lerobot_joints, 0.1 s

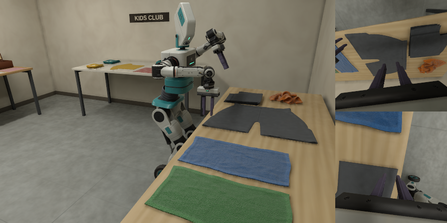R joints 111 78 -111 97 94 -89 -71, 422 -462 887, 0 0 -100, -100 0 0, 36. L joints 120 -2 -82 86 -89 92 -91, 447 -111 1113, 48 -11 -87, 3 99 -11, 36. Torso joints 302. Base. Camera 789 -1797 1436, -41 84 -36, 90 43 -3
{"right_j1.pos": 110.9, "right_j2.pos": 77.8, "right_j3.pos": -111.0, "right_j4.pos": 97.4, "right_j5.pos": 94.3, "right_j6.pos": -88.8, "right_j7.pos": -71.0, "right_grip.pos": 28, "left_j1.pos": 120.3, "left_j2.pos": -1.6, "left_j3.pos": -82.0, "left_j4.pos": 85.8, "left_j5.pos": -88.9, "left_j6.pos": 92.0, "left_j7.pos": -90.9, "left_grip.pos": 28, "t1.pos": 301.9, "forward.pos": 0.0, "left.pos": 0.0, "turn_left.pos": 0.0}

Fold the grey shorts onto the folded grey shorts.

{"right_j1.pos": 110.5, "right_j2.pos": 77.9, "right_j3.pos": -111.2, "right_j4.pos": 97.5, "right_j5.pos": 94.1, "right_j6.pos": -88.2, "right_j7.pos": -71.1, "right_grip.pos": 28, "left_j1.pos": 118.4, "left_j2.pos": -1.6, "left_j3.pos": -84.0, "left_j4.pos": 85.5, "left_j5.pos": -89.1, "left_j6.pos": 92.0, "left_j7.pos": -83.9, "left_grip.pos": 28, "t1.pos": 301.9, "forward.pos": 0.0, "left.pos": 0.0, "turn_left.pos": 0.0}
